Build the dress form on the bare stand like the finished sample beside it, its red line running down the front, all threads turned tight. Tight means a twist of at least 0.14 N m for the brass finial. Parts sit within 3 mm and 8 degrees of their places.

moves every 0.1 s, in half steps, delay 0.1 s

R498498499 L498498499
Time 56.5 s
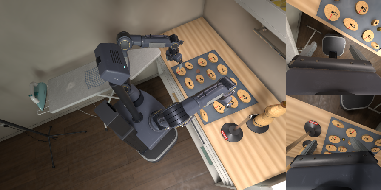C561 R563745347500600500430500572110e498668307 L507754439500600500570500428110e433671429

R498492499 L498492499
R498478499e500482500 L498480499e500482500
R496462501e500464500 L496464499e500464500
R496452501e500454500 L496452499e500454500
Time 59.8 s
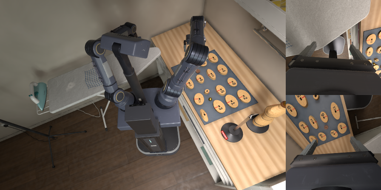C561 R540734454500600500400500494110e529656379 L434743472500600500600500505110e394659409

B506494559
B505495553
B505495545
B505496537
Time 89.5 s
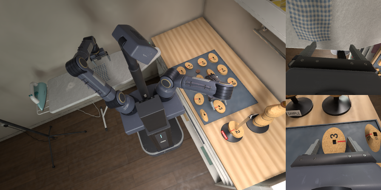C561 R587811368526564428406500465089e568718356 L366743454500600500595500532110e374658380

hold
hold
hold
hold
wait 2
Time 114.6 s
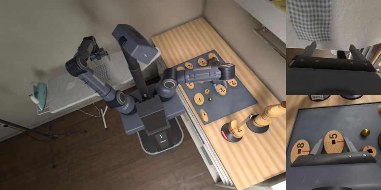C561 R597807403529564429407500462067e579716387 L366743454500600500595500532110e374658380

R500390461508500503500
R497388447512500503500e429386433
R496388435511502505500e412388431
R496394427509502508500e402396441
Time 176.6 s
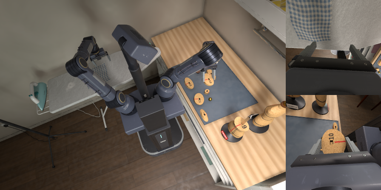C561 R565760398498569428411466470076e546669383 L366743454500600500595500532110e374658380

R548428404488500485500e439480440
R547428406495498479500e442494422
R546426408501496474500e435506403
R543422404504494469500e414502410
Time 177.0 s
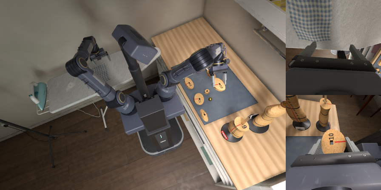C561 R576745378505564423408472472076e533665370 L366743454500600500595500532110e374658380

R540418402507494468500e405506419
R539416403507494471500e415518423
R537422407506496477500e431524434
R531436415502498487500e451522455
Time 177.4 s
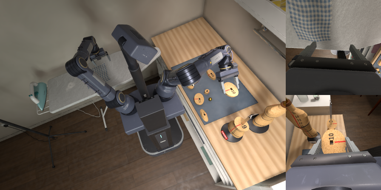C561 R584728358522565427406494467076e515667352 L366743454500600500595500532110e374658380

R523452434
R515468452499500497500
R508486477
R504496491
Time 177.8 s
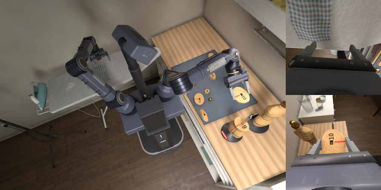C561 R589717344526564428406500466076e508670346 L366743453500600500595500532110e374658380

hold
hold
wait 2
R499500502
R501502503
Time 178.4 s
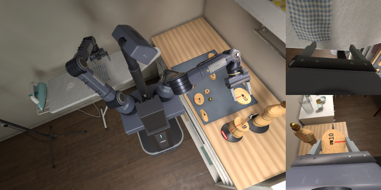C561 R590716343526564428406500466076e508670345 L366743453500600500595500532110e374658380

hold
hold
hold
R503500481
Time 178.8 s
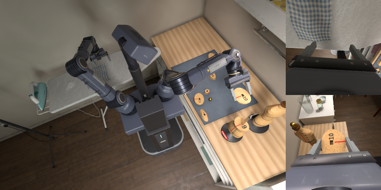C561 R590717343526564428406500466076e508670346 L366743453500600500595500532110e374658380

R511500459
R520502431e495518475
R527504414e497524469
R527508407e499526470
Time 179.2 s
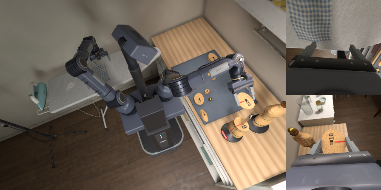C561 R593717333526564428406500466076e507672343 L366743454500600500595500532110e374658380

R524512418e500524476
R518516442e503520481
R511520466
R505524486
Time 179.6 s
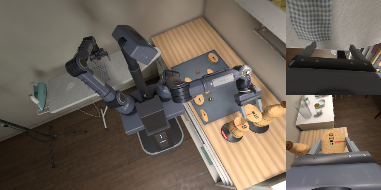C561 R598720318526564428406500466076e508677338 L366743453500600500595500532110e374658380

R501526498
R499526502
R499526502
R498526499
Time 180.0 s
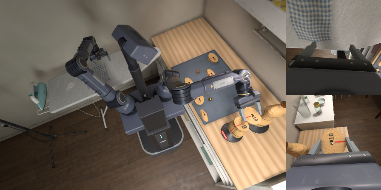C561 R598726317526564428406500466076e509678336 L366743453500600500595500532110e374658380

R500528500
R500542500e509516487
R500562500e514524483
R500584500e521528480
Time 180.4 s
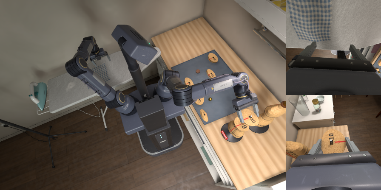C561 R598733317526564428406500466076e510680335 L366743453500600500595500532110e374658380

R500596500e526534479
R500594500e527536477
R500578500e524532482
R500554500e518524488
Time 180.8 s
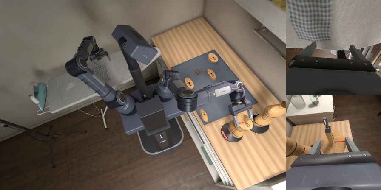C561 R598752317526564428406500466076e515687331 L366743453500600500595500532110e374658380

R500536500502500501513
R500516500
hold
hold
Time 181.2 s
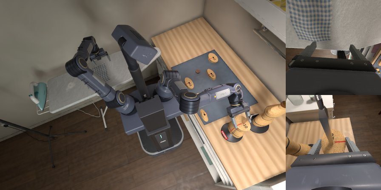C561 R598759317526564428406500466084e518690329 L366743453500600500595500532110e374658380

hold
hold
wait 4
R493494517
R484490538
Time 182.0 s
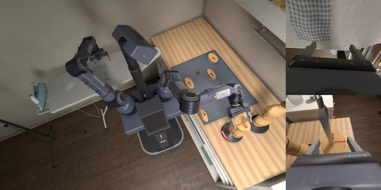C561 R598759317526564428406500466089e518691329 L366743453500600500595500532110e374658380

R475486565e504480515
R464488585e509478518
R458490602504502501500e518476524
R449496611506506502500e528478526
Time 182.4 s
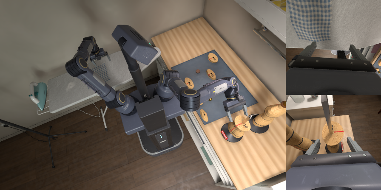C561 R593757329526564428406500466089e519687332 L366743453500600500595500532110e374658380

R443506613509510504500e542484531
R439518611510514507500e554488534
R433530609508518510500e568482553
R433540602505520511500e575472578
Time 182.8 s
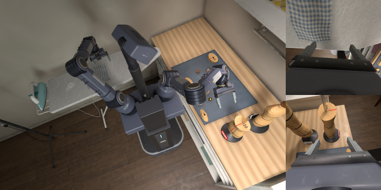C561 R581758353520569430404500472089e527683338 L366743453500600500595500532110e374658380

R432552594500522510500
R432562589499524509500
R436570580497520505500e609538578
R442576572494518498500e610560580
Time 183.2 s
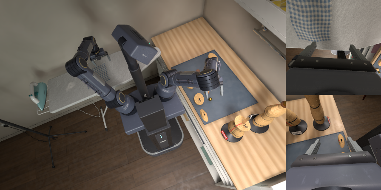C561 R567768373505570429401494486089e545680355 L366743454500600500595500532110e374658380

R446584565493514493500e611582582
R454584558492510490500e599598582
R459586554494506491500
R467578545497504493500
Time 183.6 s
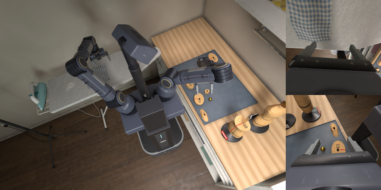C561 R556785386501566425400497497089e567696372 L366743454500600500595500532110e374658380

R475562534499502497500
R485542522
R492520509
hold
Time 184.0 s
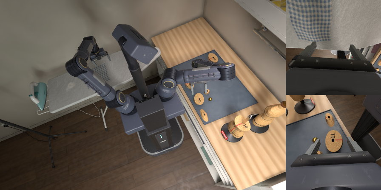C561 R551799394501564423400500499089e577713384 L366743454500600500595500532110e374658380

R498500499
hold
R499500497
R500508486500502500500
R501520474500504500500
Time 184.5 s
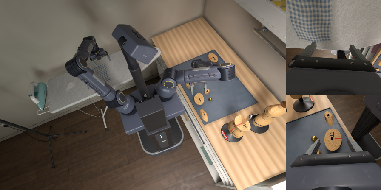C561 R551800394501564423400500499089e578714384 L366743454500600500595500532110e374658380

R501534467500506500500
R501542467500506500500
R498540474
R498532484
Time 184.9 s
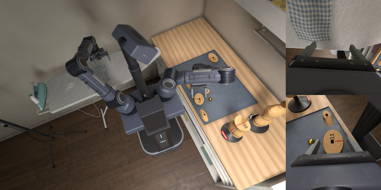C561 R551806388498564423400500502089e578718380 L366743454500600500595500532110e374658380

R499518494
hold
R500500500
R501500498501500498483
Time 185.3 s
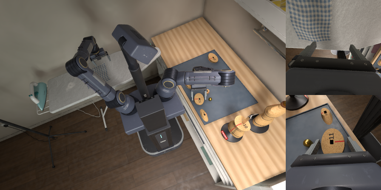C561 R551811387498564423400500503089e578722379 L366743454500600500595500532110e374658380

hold
R498498499
hold
hold
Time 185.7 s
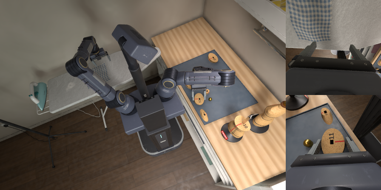C561 R551811387498564423400500503077e578722379 L366743454500600500595500532110e374658380

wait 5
R499502497
hold
hold
R501482496
R502458494
R510428485e475426473
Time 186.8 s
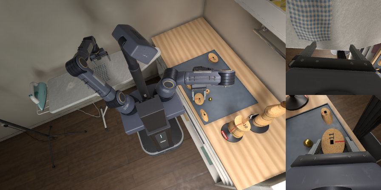C561 R551810387498564423400500503076e578720379 L366743454500600500595500532110e374658380

R520408477500498500500e458400462
R535394463502496501500e433374452
R547390452502492501500e409364448
R555396443501488503500e398376455
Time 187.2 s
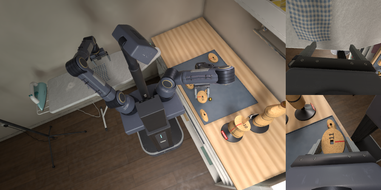C561 R556792382499565424400500501076e569700371 L366743454500600500595500532110e374658380

R560396437498486503500e389390464
R560400432493482503500e394410474
R563400429489480502500e400428480
R560400429486478503500e407446480
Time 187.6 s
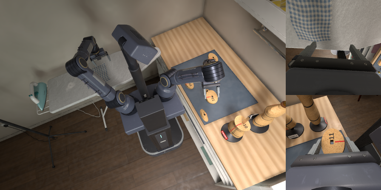C561 R568770370505565424400498491076e547677363 L366743453500600500595500532110e374658380

R557398430489480502500e408462472
R552396431493480500500e407476459
R549394432498482499500e407490449
R545392434505484496500e407506442
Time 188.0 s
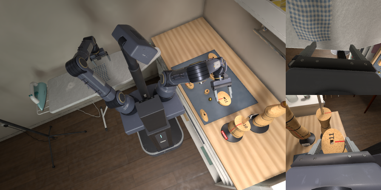C561 R580749356516559421403495477076e527668357 L366743454500600500595500532110e374658380

R540394440511486495500e416516446
R535398444511490495500e434516458
R528412451507494497500e459510475
R524432461
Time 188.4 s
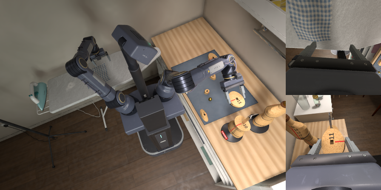C561 R588727343525563427406499467076e510670346 L366743453500600500595500532110e374658380

R517458475
R509478487501500498500
R503492495
hold
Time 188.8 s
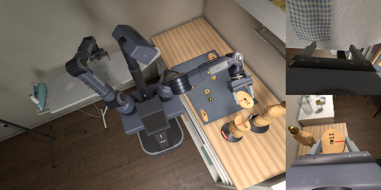C561 R592716338526564428406500466076e507670345 L366743453500600500595500532110e374658380

hold
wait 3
R502500501
hold
R500500500
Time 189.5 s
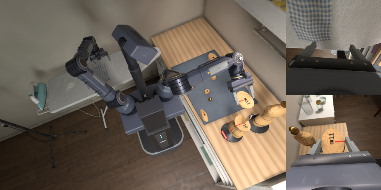C561 R592716337526564428406500466076e507670345 L366743453500600500595500532110e374658380

hold
hold
B504499502
B512495507
B520492511
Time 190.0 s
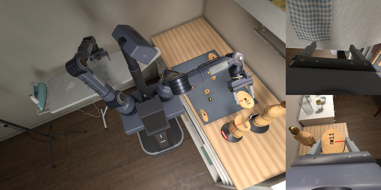C561 R592717338526564428406500466076e507670346 L366743453500600500595500532110e374658381

B519493510
hold
hold
hold
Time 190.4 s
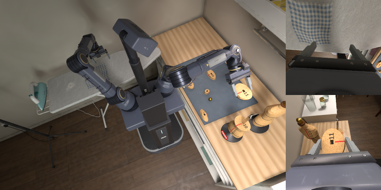C561 R593716350528564428407500463076e508670354 L364743460500600499594500535110e373658386

hold
hold
hold
hold
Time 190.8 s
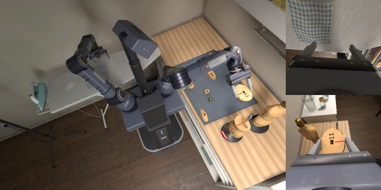C561 R593717348528564429407500463076e508670354 L364743458500600500594500534110e373658385

hold
R502500480
R506500457
R511502429500502500500
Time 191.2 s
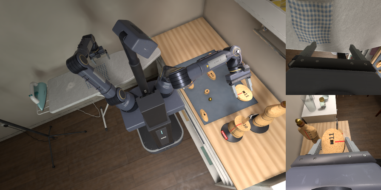C561 R593717347528564429407500463076e508670353 L364743458500600500594500534110e373658385

R515504410500504500500e493522473
R516506398e496528468
R517508401498502499500e498528469
R512512425498502499500
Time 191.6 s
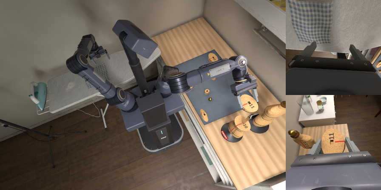C561 R596718330527565429406500465076e506675348 L364743458500600500594500534110e373658385

R508518447
R504522474
R501524488
R500526500
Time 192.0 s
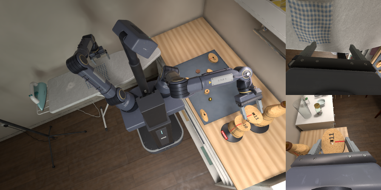C561 R598721317526564428406500466076e506678344 L364743458500600500594500534110e373658385

R500526500
R500528500
R500528500
R499534502e505516489
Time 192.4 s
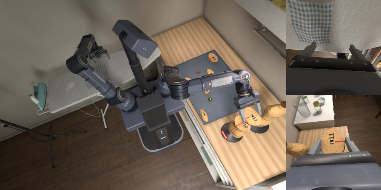C561 R598727317526564428406500466076e507679343 L364743458500600500594500534110e373658385

R499546502e508520486
R500568500e513524482
R501586498e518530478
R503586500e522532479
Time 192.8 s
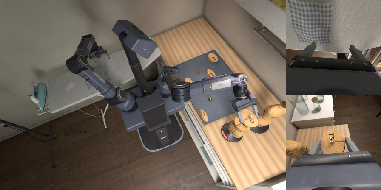C561 R598737317526564428406500466076e509683341 L364743458500600500594500534110e373658385

R502576501e520530482
R502554501
R502536501500500500514
R502514501
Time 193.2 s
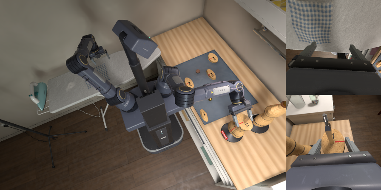C561 R598753317526564428406500466076e513689337 L364743458500600500594500534110e373658385

hold
hold
hold
hold
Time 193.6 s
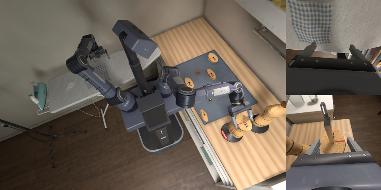C561 R598755317526564428406500466090e514690337 L364743458500600500594500534110e373658385

R498498499
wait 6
R500498500
hold
hold
hold
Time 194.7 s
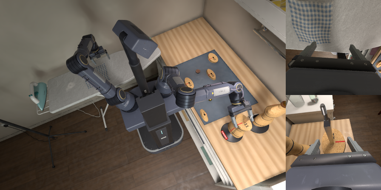C561 R598755317526564428406500466090e513690337 L364743458500600500594500534110e373658385

R493498520
R487496542500500500495
R484498574e513486512
R482504598e530486519
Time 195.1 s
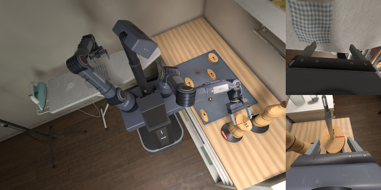C561 R597754323526564428406500466090e514688338 L364743458500600500594500534110e373658385

R487512618500502503500e555486530
R491516626498502506500e579488541
R494520629496504509500e598494553
R496524633496504512500e609502564
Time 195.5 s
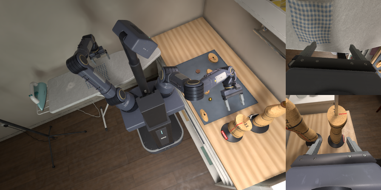C561 R594757348524564427406498467085e524686344 L364743458500600500594500534110e373658385

R498526629495506514500e609494588
R500526628495506514500e601484614
R500526630496506512500e591486627
R502528632499506512500e578498625
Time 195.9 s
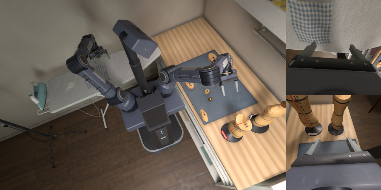C561 R594763375515563424405487471085e547684362 L364743458500600500594500534110e373658385

R503528630500504510500e567510619
R503528633501502508500e559520616
R503528630503502507500e552530606
R503530630505502503500e545540601
